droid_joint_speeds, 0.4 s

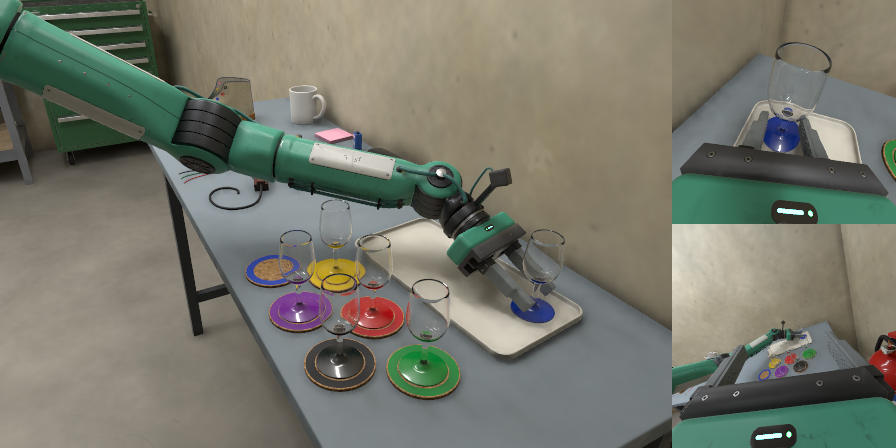R joints 30 14 -17 132 -121 65 7, 517 -15 391, 46 89 -7, 86 -46 -23, 110. L joints 42 39 -21 41 -79 40 -70, 818 553 32, 84 -31 -44, -34 -94 -1, 44. Torso joints 678. Camera 866 -92 468, -43 76 -48, 87 49 -1

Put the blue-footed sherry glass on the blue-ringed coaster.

[0.00, 0.00, 0.00, 0.00, 0.00, 0.00, 0.00, 0.00, 0.05, -0.03, -0.01, -0.08, 0.00, 0.01, -0.04, 0.60, 0.000]
